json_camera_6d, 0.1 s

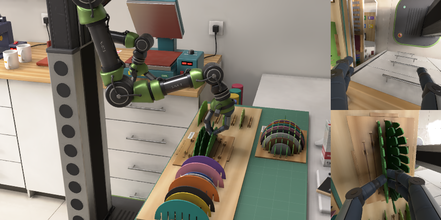R 186 82 1696, -23 86 46, -93 -33 15, 0, tips 0 -7 144, 12 8 146, -12 8 146. L -88 -85 2065, 31 90 30, -90 19 38, 126, tips 0 75 145, 12 -74 147, -12 -74 147. Base. Camera 859, -2 -92 -40
{"right": {"position": [0.186, 0.082, 1.696], "rotation": [-0.280, 0.397, -0.874, -0.932, -0.332, 0.148], "gripper": 0.000, "thumb": [0.000, -0.007, 0.144], "index": [0.012, 0.008, 0.146], "middle": [-0.012, 0.008, 0.146]}, "left": {"position": [-0.088, -0.085, 2.065], "rotation": [-0.291, 0.388, -0.875, -0.905, 0.185, 0.383], "gripper": 0.126, "thumb": [0.000, 0.075, 0.145], "index": [0.012, -0.074, 0.147], "middle": [-0.012, -0.074, 0.147]}, "base": [0.000, 0.000, 0.000]}

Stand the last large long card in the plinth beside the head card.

{"right": {"position": [0.183, 0.082, 1.697], "rotation": [-0.281, 0.397, -0.874, -0.931, -0.333, 0.148], "gripper": 0.000, "thumb": [0.000, 0.010, 0.136], "index": [0.012, -0.005, 0.140], "middle": [-0.012, -0.006, 0.140]}, "left": {"position": [-0.088, -0.085, 2.065], "rotation": [-0.291, 0.387, -0.875, -0.905, 0.186, 0.383], "gripper": 0.126, "thumb": [0.000, 0.075, 0.145], "index": [0.012, -0.074, 0.147], "middle": [-0.012, -0.074, 0.147]}, "base": [0.000, 0.000, 0.000]}
